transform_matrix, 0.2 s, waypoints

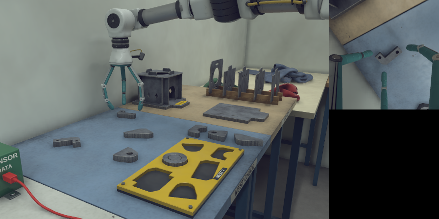R 744 -303 902, 0 0 -100, -49 87 0, 87, tips 0 -40 199, 60 35 199, -35 20 199. Base. Camera 153 537 1185, 43 -86 -28, -89 -45 0
matrix: -0.869 -0.494 -0.002 0.744 -0.494 0.869 0.001 -0.303 0.002 0.002 -1.000 0.902; gripper: 0.087; thumb: 0.000 -0.040 0.199; index: 0.060 0.035 0.199; middle: -0.035 0.020 0.199
base: 0.000 0.000 0.000

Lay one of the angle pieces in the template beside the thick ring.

matrix: -0.866 -0.500 0.001 0.744 -0.500 0.866 -0.002 -0.303 0.000 -0.002 -1.000 0.878; index: 0.060 0.036 0.200
